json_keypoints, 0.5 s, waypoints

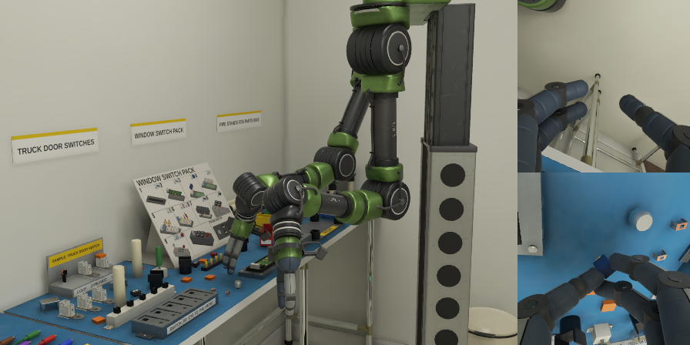R 479 178 38, 29 21 -93, -4 98 21, 0, tips 0 -8 142, 12 13 147, -12 -3 141. L 271 521 73, 0 0 -100, -22 98 0, 29, tips 0 24 145, 12 -23 146, -12 -23 146. Base. Camera 125 1670 545, 17 -97 -16, -98 -17 -1
{"right": {"points": [444.3, 152.9, 150.1, 479.6, 168.5, 36.0, 478.8, 188.0, 40.2], "thumb": [0.0, -8.2, 142.3], "index": [11.5, 13.1, 147.3], "middle": [-11.5, -3.4, 141.3]}, "left": {"points": [270.8, 521.3, 192.5, 265.5, 545.2, 72.5, 276.5, 497.0, 72.6], "thumb": [0.0, 23.7, 145.2], "index": [11.5, -22.8, 146.3], "middle": [-11.5, -22.8, 146.3]}, "base": [0.0, 0.0, 0.000]}

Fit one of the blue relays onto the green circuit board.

{"right": {"points": [444.5, 107.0, 171.3, 457.1, 140.0, 56.2, 451.1, 158.0, 62.5], "thumb": [0.0, 10.9, 132.1], "index": [11.5, -15.8, 132.3], "middle": [-11.5, -13.6, 135.0]}, "left": {"points": [270.9, 521.2, 192.6, 265.6, 545.1, 72.5, 276.6, 496.9, 72.6], "thumb": [0.0, 23.7, 145.1], "index": [11.5, -23.1, 146.3], "middle": [-11.5, -23.1, 146.3]}, "base": [0.0, -0.1, 0.000]}
